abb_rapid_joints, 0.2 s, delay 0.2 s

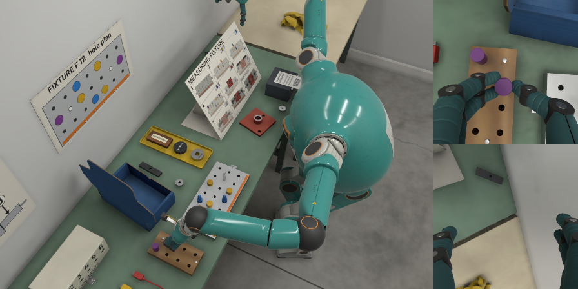R joints 77 123 -28 105 102 -94 53, 424 -515 257, 32 -26 -91, 73 -55 41, 126, tips 0 -75 146, 12 74 147, -12 74 147. L joints 74 105 -50 92 109 -61 78, 550 481 70, 40 -15 -90, -37 -93 0, 13, tips 0 15 145, 12 -15 146, -12 -16 146. Torso joints 388. Base. Camera 357 1015 1272, 5 -61 -79, -100 -8 -1
T_ROB_R: MoveAbsJ [77.3,123.4,-28.0,104.5,102.1,-93.7,53.3], vmax, fine, tool0;
T_ROB_R: g_MoveTo 126.1;
T_ROB_R: Set_thumb [0.0,-74.9,145.6];
T_ROB_R: Set_index [11.5,73.6,146.7];
T_ROB_R: Set_middle [-11.5,73.6,146.7];
T_ROB_L: MoveAbsJ [73.6,105.4,-49.8,92.5,109.2,-61.2,77.5], vmax, fine, tool0;
T_ROB_L: g_MoveTo 13.2;
T_ROB_L: Set_thumb [0.0,14.8,144.9];
T_ROB_L: Set_index [11.5,-15.0,146.3];
T_ROB_L: Set_middle [-11.5,-16.0,146.3];
Set_torso [387.6];
Set_base [0.0,0.0,0.0];

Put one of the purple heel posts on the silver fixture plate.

T_ROB_R: MoveAbsJ [77.3,123.5,-28.1,104.6,102.2,-93.6,53.2], vmax, fine, tool0;
T_ROB_L: MoveAbsJ [75.5,109.3,-46.6,97.4,114.6,-67.5,70.0], vmax, fine, tool0;
T_ROB_L: g_MoveTo 0.5;
T_ROB_L: Set_thumb [0.0,4.3,140.8];
T_ROB_L: Set_index [11.5,-6.5,143.1];
T_ROB_L: Set_middle [-11.5,-8.2,143.4];
Set_base [-0.1,0.2,0.0];
